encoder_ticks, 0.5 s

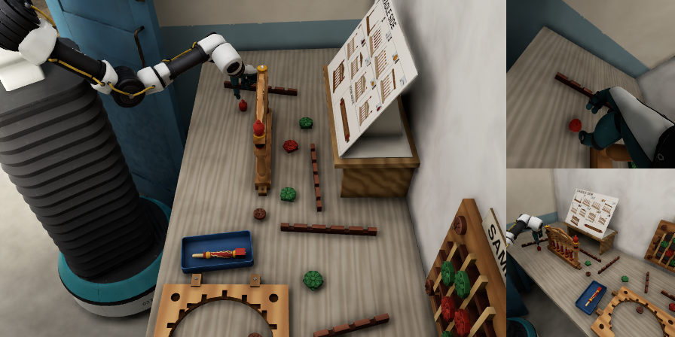R joints 32 1 68 22 -71 -38, 596 -172 84, -1 0 -100, 81 59 -1, 44, tips 15 17 124, 24 76 125, 6 76 125, -10 40 66, -21 39 59. Torso joints 448. Base. Camera 42 -1302 1024, 31 61 -73, 86 -51 -6
2416,2055,2827,2302,1240,1618,44,15,17,124,24,76,125,6,76,125,-10,40,66,-21,39,59,448,0,0,2048

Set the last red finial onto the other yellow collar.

2416,2056,2805,2306,1263,1610,44,15,17,124,24,76,125,6,76,125,-10,40,65,-21,39,60,448,0,0,2048
